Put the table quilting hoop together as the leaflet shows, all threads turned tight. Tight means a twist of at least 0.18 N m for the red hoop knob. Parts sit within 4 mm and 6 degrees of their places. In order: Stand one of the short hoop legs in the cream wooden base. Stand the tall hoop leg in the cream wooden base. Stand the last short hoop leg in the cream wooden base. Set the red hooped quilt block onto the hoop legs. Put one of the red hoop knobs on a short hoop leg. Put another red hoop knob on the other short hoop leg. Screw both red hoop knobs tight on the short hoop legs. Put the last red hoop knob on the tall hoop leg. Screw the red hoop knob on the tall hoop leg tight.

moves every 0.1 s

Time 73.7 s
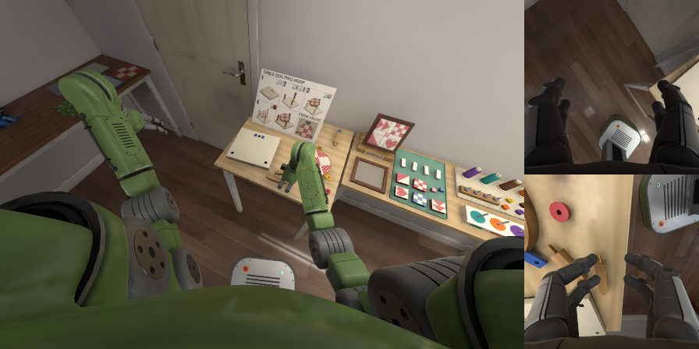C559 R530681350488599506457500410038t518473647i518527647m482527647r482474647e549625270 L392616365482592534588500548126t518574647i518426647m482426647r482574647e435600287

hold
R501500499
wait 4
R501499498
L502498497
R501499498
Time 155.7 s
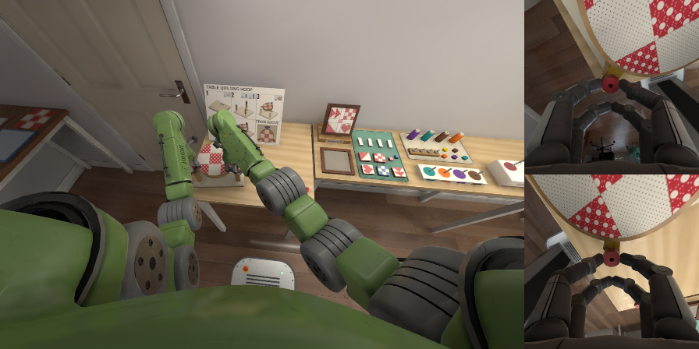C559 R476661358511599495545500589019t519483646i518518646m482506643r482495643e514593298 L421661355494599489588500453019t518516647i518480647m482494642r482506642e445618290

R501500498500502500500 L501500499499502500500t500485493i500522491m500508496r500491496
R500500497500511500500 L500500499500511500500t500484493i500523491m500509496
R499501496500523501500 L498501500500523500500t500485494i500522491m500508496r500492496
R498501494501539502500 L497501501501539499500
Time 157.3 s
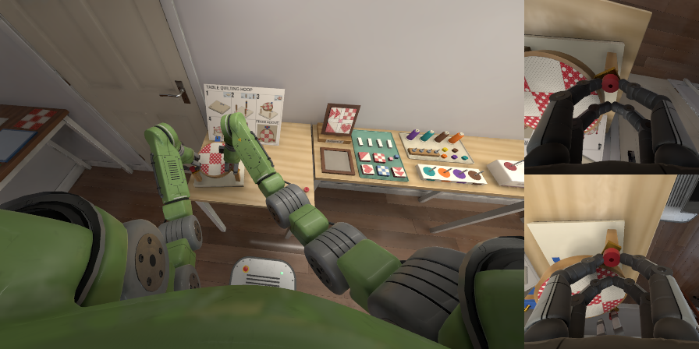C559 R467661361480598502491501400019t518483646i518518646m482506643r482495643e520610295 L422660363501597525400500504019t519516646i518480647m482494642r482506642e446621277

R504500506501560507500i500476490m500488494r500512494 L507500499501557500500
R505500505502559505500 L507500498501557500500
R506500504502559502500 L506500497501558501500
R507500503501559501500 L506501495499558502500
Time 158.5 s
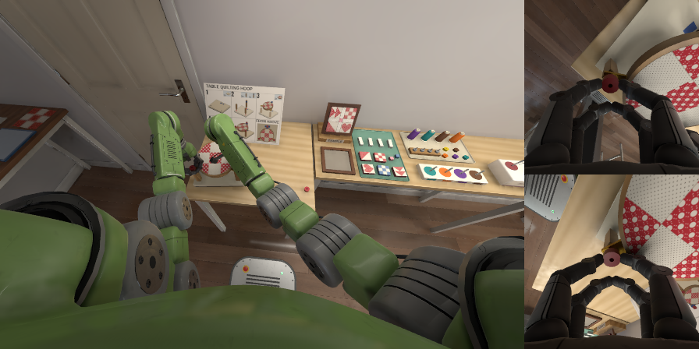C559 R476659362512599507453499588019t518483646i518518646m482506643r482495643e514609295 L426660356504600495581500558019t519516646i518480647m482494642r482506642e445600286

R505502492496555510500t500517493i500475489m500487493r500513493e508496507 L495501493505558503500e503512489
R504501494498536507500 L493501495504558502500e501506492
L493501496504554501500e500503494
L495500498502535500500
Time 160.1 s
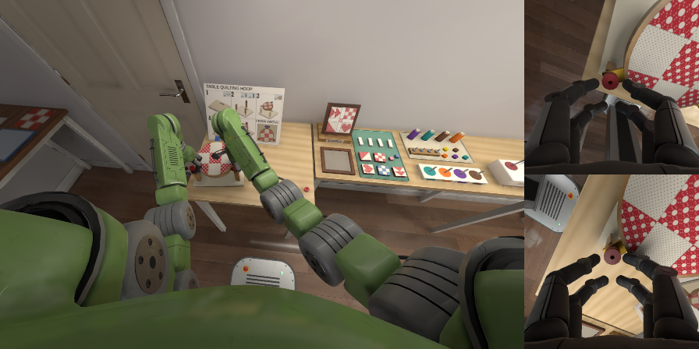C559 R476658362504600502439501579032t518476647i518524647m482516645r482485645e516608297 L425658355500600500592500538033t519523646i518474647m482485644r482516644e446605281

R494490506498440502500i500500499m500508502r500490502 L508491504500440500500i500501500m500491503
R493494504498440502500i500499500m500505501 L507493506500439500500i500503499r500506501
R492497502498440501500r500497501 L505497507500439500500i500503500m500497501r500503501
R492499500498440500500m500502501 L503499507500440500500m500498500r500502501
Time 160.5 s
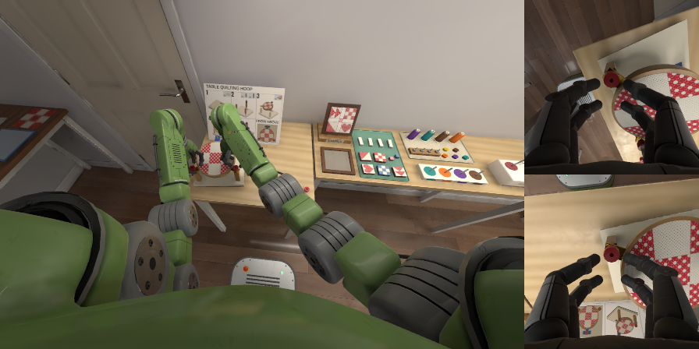C559 R472656364500600501400500504031t518477647i518524647m482522646r482478646e515603299 L427656358500600500530500595031t519523646i518476647m482478647r482523646e446608284

R492499498499439500500 L502499508500440500500i500501500
R493499495499440500500r500499500 L500499508500440500500
R493499494500440500500 L499499507500440500500
R494499493500440500500 L497499506500440500500
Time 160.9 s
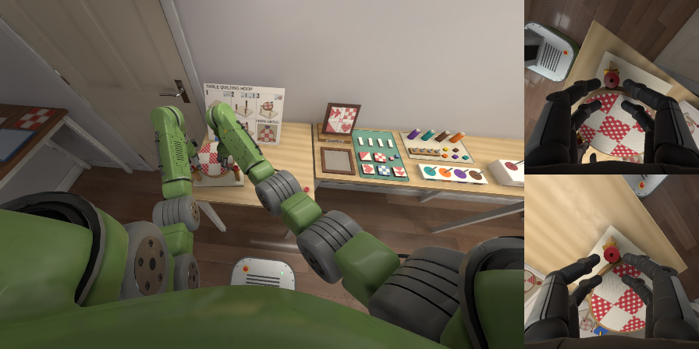C559 R469656363500600500432500427031t518477647i518524647m482523647r482477647e513600300 L427656361500600500447500585030t519523646i518477647m482477646r482523647e446612288

R496499491500440500500 L495499505500440500500
R498499489500440500500 L493499504500440500500
R499499489500440500500 L492499502500440500500
R502499489500440500500 L492499500500440500500
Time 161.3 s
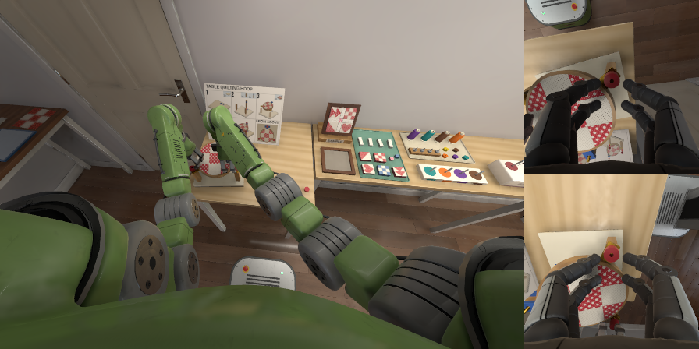C559 R467656359500600500511500401031t518477647i518524647m482523647r482476647e513600297 L424656363500600500401500515030t519523646i518477647m482477646r482523647e444615291

R504499490500439500500 L492499498500439500500
R506500490500439500500e502501497 L492499496500440500500e496503503
R507499491500439500500 L493499495500440500500
R508499493500440500500 L494499493500440500500
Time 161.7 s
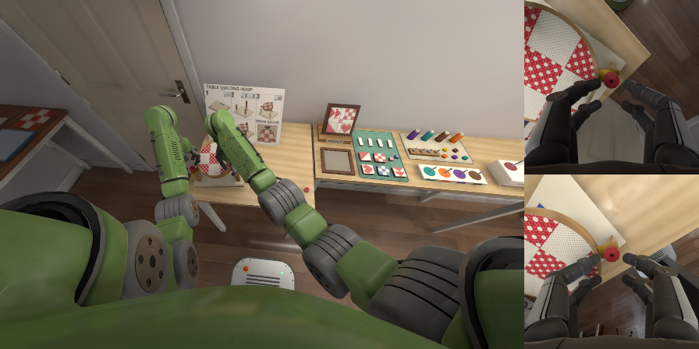C559 R469657356500600500583500445031t518477647i518524647m482523647r482476647e515602294 L420657362500600500425500434030t519523646i518477647m482477646r482523647e442618292

R510500495500440500500 L495500492500440500500
R510502497500440500500 L497502491500440500500
R510505498500440500500 L499505490500440500500
R510507500499440500500e504489501 L501506490500440500500
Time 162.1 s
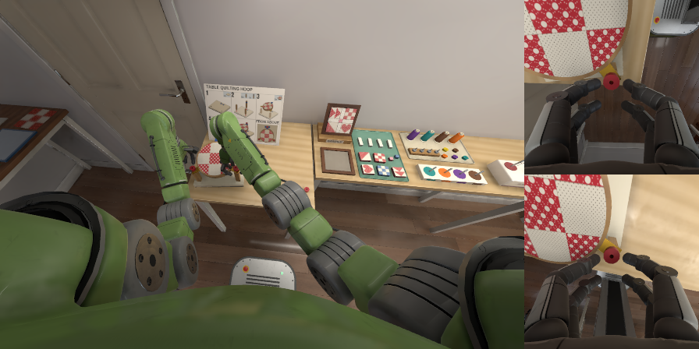C559 R473659355500600500596500527031t518477647i518524647m482523647r482476647e518601292 L419659359500600500502500400030t519523646i518477647m482477646r482523647e442623290

R510507503499440500500e503487503 L502506489500440500500
R508504505499441499500 L504505490499441500500
R507503505499445499500 L506504491499445501500
R504501503500464499500 L505501495499464501500
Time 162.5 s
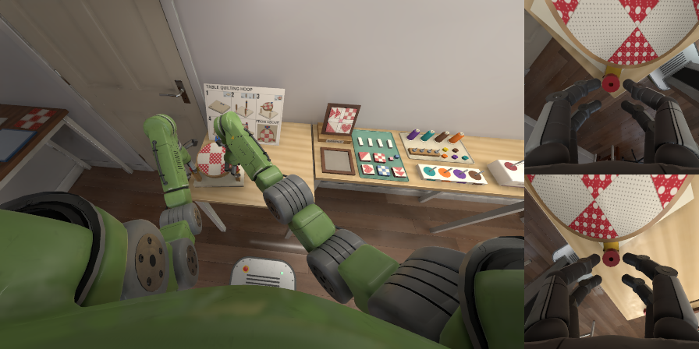C559 R476661358502600499547500588031t518477647i518524647m482523647r482476647e518596294 L420661355499600499573500432030t519523646i518477647m482477646r482523647e443626287

R503501500500485500500 L503500497500485501500
R501499499500497500500 L501499499500497500500
hold
hold
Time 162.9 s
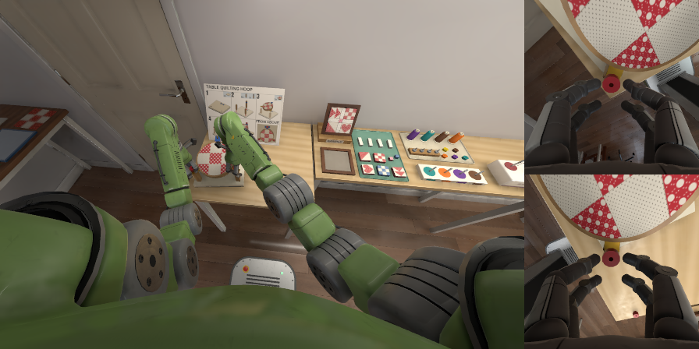C559 R476661358502600499542500591031t518477647i518524647m482523647r482476647e518595294 L420661356499600499577500436030t519523646i518477647m482477646r482523647e443626287

hold
hold
R501500498501500501500t500503500i500497500m500496500r500503500 L501499498501501500500t500498500i500503500m500502500r500497500
R501500498501500502500t500505500i500495500m500494500r500505500 L500499499501501499500t500495500i500505500m500505500r500495500
R501500498501501501500t500505500i500495500r500505500 L500499499501501499500r500495500
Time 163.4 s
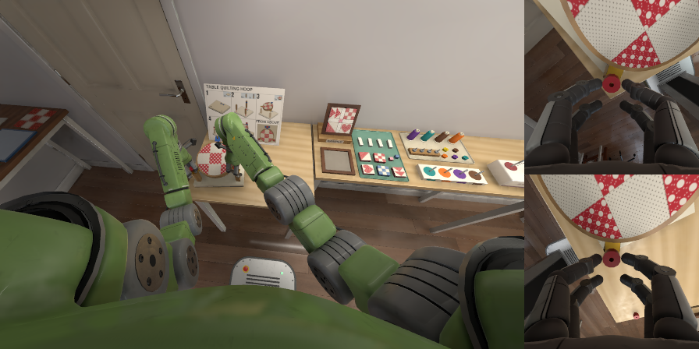C559 R476661358501600500542500591025t518480647i518521647m482520647r482479647e519596294 L420661356500600499577500436024t519520646i518480647m482479646r482520647e443626287

R501499499500502501500t500505500i500495500m500495500r500505500 L500499499501502500500t500495500i500505500m500505500r500495500
R500499498500506500500t500501499i500498499m500498499r500502499 L500499499501506500500t499500500i500501500m500502500r500499500
R500499497500513500500t500515493i500478491m500478490r500521491 L500500500500512500500t500485494i500522491m500520492r500479491
R498500495501529500500t500528485i500462478m500463477r500536478 L499500503499529501500t500472485i500540476m500537478r500462477
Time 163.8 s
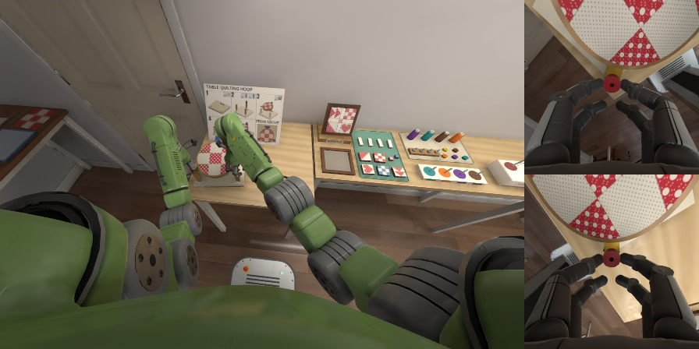C559 R476661357501600500554500584020t518482646i518518646m482507643r482491643e519597293 L420662356500600500567500426020t518518646i518482646m482491643r482509643e443626287

R496500494501545501500t501532483i500457473m500461474r500538475 L497499505499546502500t500466480i500547467m500542470r500457469
R494499494500554500500t501529484i500459475m500473482r500527482 L498498506499554503500t500469482i500543471m500529479r500471479
R493499495499557500500t501529485i500460476m500474484r500526484 L500498507499556505500t500469483i500543473m500528482r500473482
R493499497498557500500t500527486i500461478m500476485r500525485 L502497507501557508500t500471484i500542474m500527483r500474483
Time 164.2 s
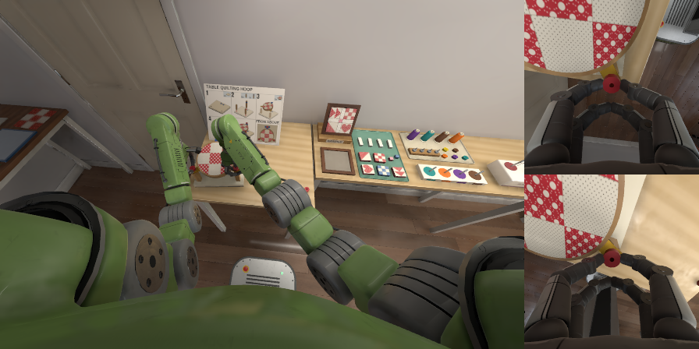C559 R473661356500600499597500523018t519484646i518518646m482504641r482494641e518600293 L419661359494600500497500400018t519517645i518483646m482495641r482504641e443624289

R493499498498557500500t500526487i500462479m500477486r500524486 L504497506503557510500t500471485i500542475
R493498500497557501500t500525488i500464480m500478487r500523487 L506497505505556510500i500541476m500526484r500474484
R494498502496556502500t500524488i500465481m500479487r500522488 L506497504506556509500t500472486r500475484
R495498504495557504500t500524489i500465482m500480488r500521488 L507497502506556507500i500540477m500525485r500475485
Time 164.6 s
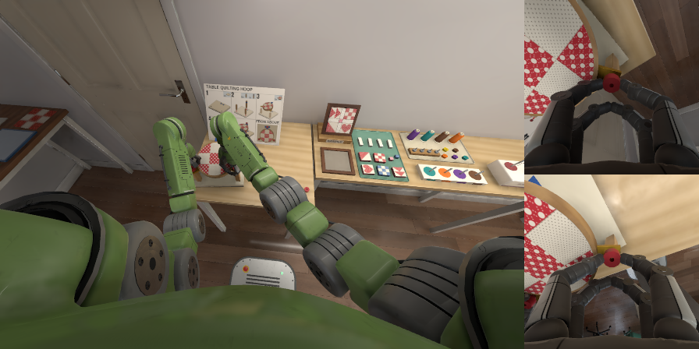C559 R469661356496600495583500445018t519484646i518518646m482504641r482494642e516601295 L420661362487598516424501435018t519517645i518482646m482495641r482504641e447626283

R496498505495557505500t500523490i500466483m500480489r500520489 L507498501506556505500t500474487i500539478m500524485r500476485
R498498506496556506500t500522490i500467483m500481489 L507498501504556502500i500538479m500523486r500478486
R499498506497556507500i500468484m500482490r500518490 L507498500502556501500t500475488i500537480m500522487r500479487
R501499506499557507500t500521491i501470486m500484491r500517491 L507499498501556500500t499476489i500536481m500521488r500479488
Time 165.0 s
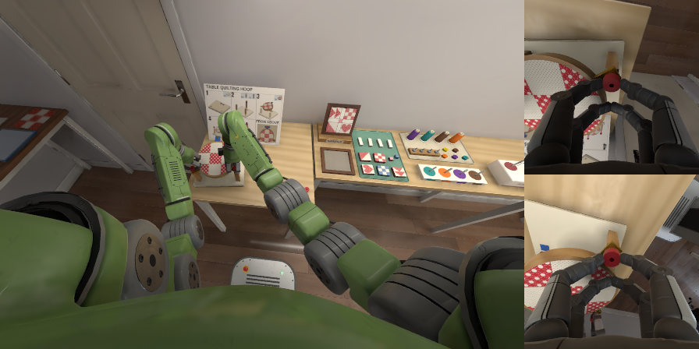C559 R468661359483599497517500402019t519483646i518518646m482504642r482494642e519605296 L423661363502597525400500509018t519517645i518482646m482494642r482504641e446627278

R503498505500557507500t500519491i501472487m500485492r500515492 L507499497500557500500i500535481r500480488
R504499504501557506500t500519492i501473488m500486493r500514493 L506499496500557500500i500535482m500520489r500480489
R504499504502557505500t500518492i501474488m500487493 L505499495500557501500t500477489i500534482r500481489
R505499504502557503500i501474488r500513493 L505499494499557502500t500478490i500533483m500519490r500482490
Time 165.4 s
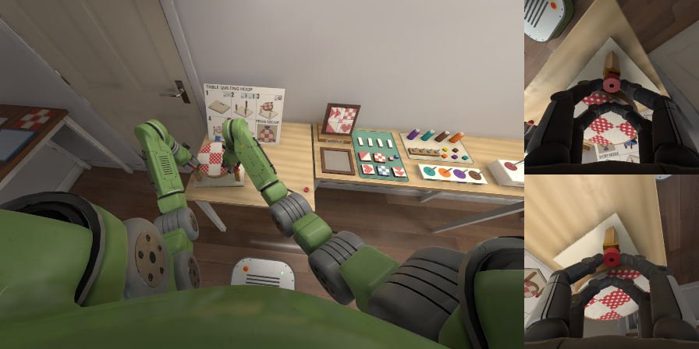C559 R469660362481597515440501420019t519483646i518518646m482504642r482494642e522614290 L426661362520597515438500579018t518517646i518482646m482494642r482504642e442622282

R506499503501557502500t500517493i501474489m500488494r500513494 L505499494499557504500i500532484m500518490r500483490
R506499502501557501500i501475489r500512494 L504500493499557505500t500479490m500517490
R506499501500557500500 L503500493500557507500t500479491i500531485m500517491r500484491
R507499499500556500500 L502500492501556508500
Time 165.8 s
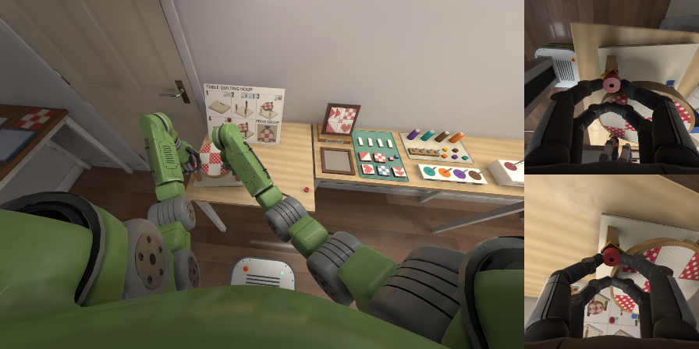C559 R471660364497597525401500489019t519483646i518518646m482504642r482494642e520615287 L427661359517599498515500599019t518517646i518482646m482494642r482505642e442614288

R507499498500556500500i501476489m500489494e492496503 L500500491503557508500e508468497
R507500497498557501500t500516494i501476490r500511495 L498500491504557507500i500530485m500516491
R507500497496557503500i501477490m500490495 L497500492505557505500t500480491i500530486r500485492
R507500496494556505500i501477490 L495500494505556504500i500529486m500515492r500486492
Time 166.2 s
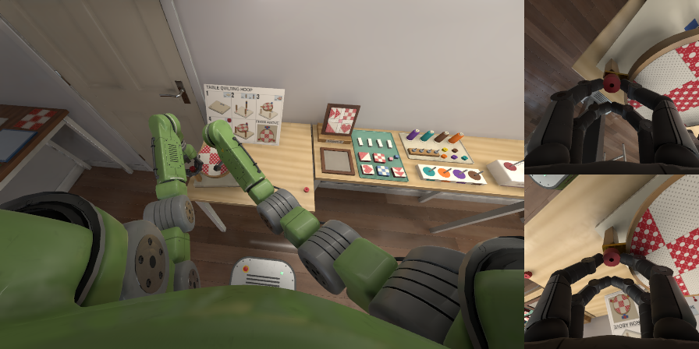C559 R474661363513598516424500564019t519483646i518518646m482505642r482493642e514612292 L425662356504600495582499557019t518517646i518482646m482494642r482505642e445605285

R507501495493556508500i501478490r500510495 L494500495505556503500t500481492i500528487m500514493r500486493
R506501493495556510500t500515494i501479492m500491496r500509496 L494500496504556502500
R505501492497553510500i502480492m500492496r500508496 L494499497503553501500r500487493e499498496
R503500494498535506500t500514494i502480492m500493496e506501504 L496499498502534500500e499502499
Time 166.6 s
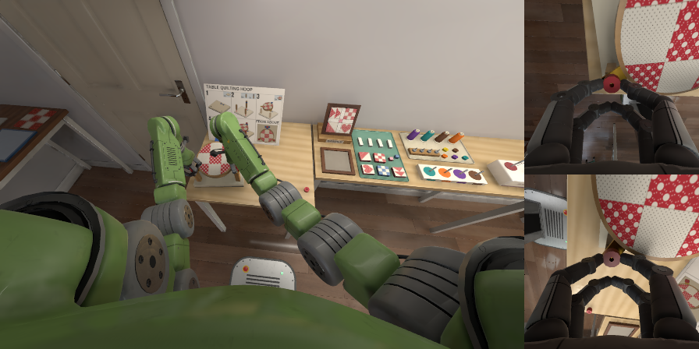C559 R476661360507600501489500599019t518483646i518518646m482505642r482493643e515608296 L422661355500600499599500484019t518517646i518482646m482494642r482505642e446603281

Ri502481493m500493497r500507497e502497503 L499499499501513500500t500482492i500527488m500513493r500487493
Rt500513495i502481493
Ri502480492 L500499499500500500500
Rt500514494i502480492m500492496r500508496
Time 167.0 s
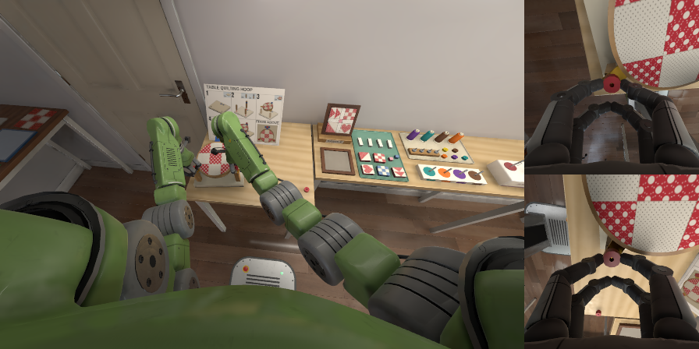C559 R476662360506600500494500600019t518483646i518518646m482505643r482493643e516609297 L422662355500600499598500479019t518517646i518482646m482494642r482505642e446604281

Ri502480492
Rt500513495i502481493m500493497r500507497
Ri502480493 Lt500482493m500512494r500488494
Ri502480492m500493496
R501500499i502480492
Ri502481493 Li499526489
Ri502481493m500493497 Lt500483493i499524490m500511495r500489495
Ri502480492 Lt500484493m500510495r500490495
Ri502480492 Li499523491m500509496r500491496
Rt500507497i501490496m500496498r500504498 L501499499499500500500t500492497i500512496m500505498r500495498
R501499499501500498500t500501500i500500501m500500499r500501500 L501498499498499501500t500499500i500501500m500501500r500499500
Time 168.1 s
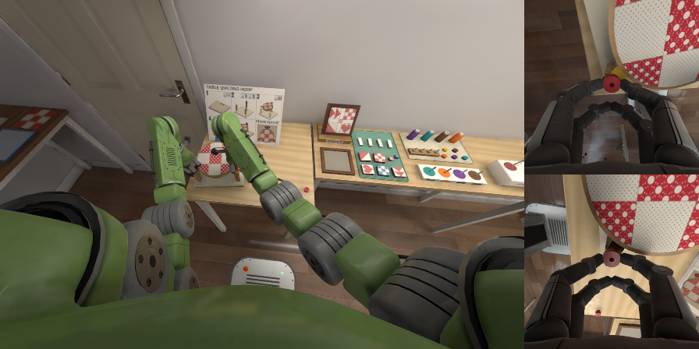C559 R476662360506600500494500600020t518482646i518519646m482505643r482493643e516609297 L422662355500600498598500480020t518518646i518482647m482493643r482505643e445604282

R501498500501499498500t500499500i500501500m500501500r500499500 Lt500501500i500499500m500499500r500501500
R501498499500499500500t500499500i500502500m500501500r500498500 L501498499501499500500t500501500i500499500m500499500r500501500
R501498500500494502500t500498500m500502500r500497500 L502498498502494499500t500502499i500498499m500498499r500502499
R501497501500487502500t500498500i500503500m500503500r500497500 L503496498502487500500t500502500i500498500m500498500r500503500
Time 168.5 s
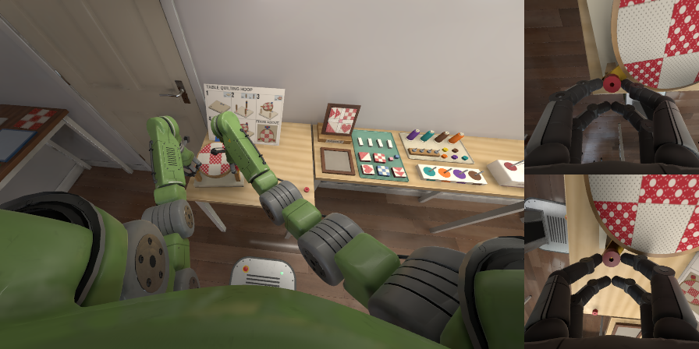C559 R476661361506600501487500599025t518480647i518521646m482507643r482491643e516609296 L422661355500600499599500486025t518521646i518480647m482492643r482507643e446604281

R500495502500473501500t500495500i500504500m500511502r500490502 L505495499501473500500t500505500i500495500m500490502r500511502
R500494504499457501500i500503500m500513503r500489503 L508494500500456500500i500497500m500488503r500513503
R498492506499445501500t500498500i500501500m500512503r500490503 L509493501500444500500t500502500m500489503r500512503
R496491507499441502500m500508502r500493502 L510491503500441500500m500493502r500508502
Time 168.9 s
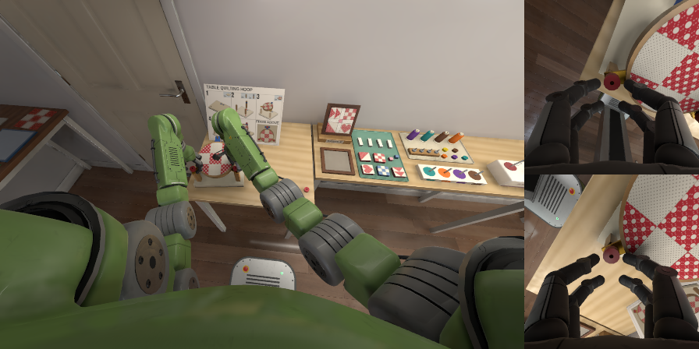C559 R475659363503600503431500572032t518476647i518524647m482520645r482480646e516607297 L425659355500600500587500549032t518524647i518476647m482480646r482520645e446606281

R494493505498440502500 L509492505500440500500t500499500m500496501
R493496503497441501500 L507495506500439500500
R492498501498441500500 L505498507500439500500m500498500
R491498499499440500500m500501501r500499500 L503499508500439500500r500501500
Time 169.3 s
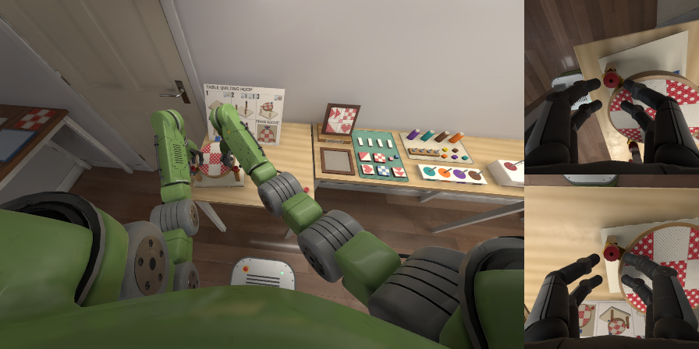C559 R472658365501600501400501495031t518476647i518523647m482522646r482477646e515602300 L427657358500600500519500598031t518524647i518476647m482477646r482522646e446610284

R492499496499440500500 L501499508500440500500
R493499495499441500500 L499499507500440500500
R494499493500441500500 L497499506500440500500
R495499492500440500500 L495499506500439500500
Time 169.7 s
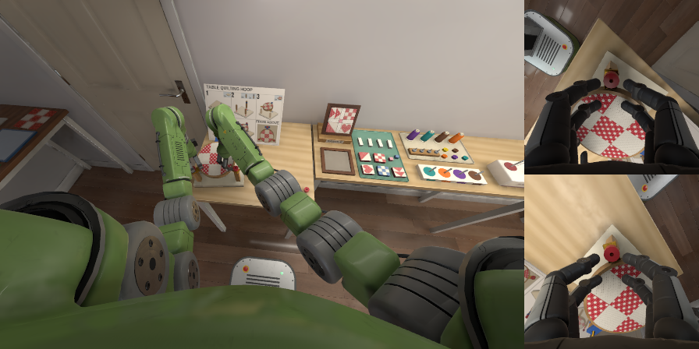C559 R468658363500600500438500421031t518476647i518523647m482523647r482477646e513600300 L426658362500600500437500578031t518524647i518476647m482477646r482523646e445613288

R497499490500441500500 L494499505500439500500
R498499490500441500500 L493499503500440500500
R500500489500440500500 L492499501500440500500
R502499489500440500500 L492499499500440500500
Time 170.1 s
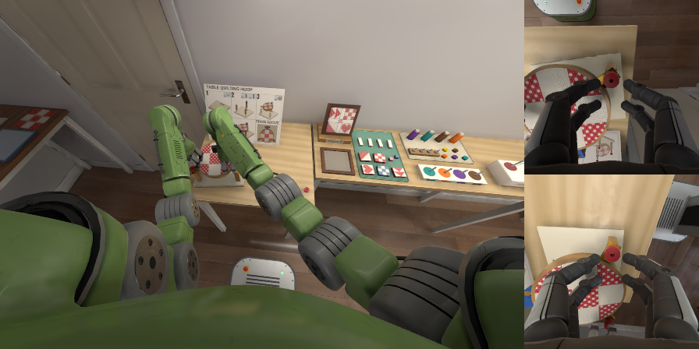C559 R467658359500600500519500402031t518476647i518523647m482523647r482477646e513600297 L423658363500600500400500502031t518524647i518476647m482477646r482523646e444616292

R505499490500441500500 L492499497500439500500
R506499491500441500500e502501498 L492499495500439500500e496503501
R508501492500441500500 L493498494500440500500
R509504493500440500500 L495499492500440500500
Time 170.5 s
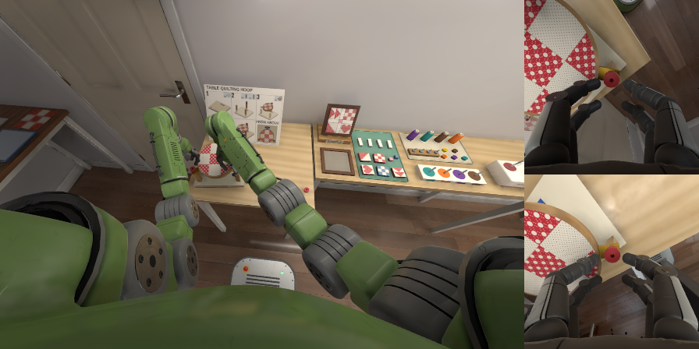C559 R470659356500600500586500450031t518476647i518523647m482523647r482477646e515602294 L420658362500600500434500425031t518524647i518476647m482477646r482523646e442619292

R510507495500440500500 L496501491500439500500
R510506498500441500500 L498503490500440500500
R510506499499441500500 L500506490500440500500
R510504501499441499500 L502507489499440500500
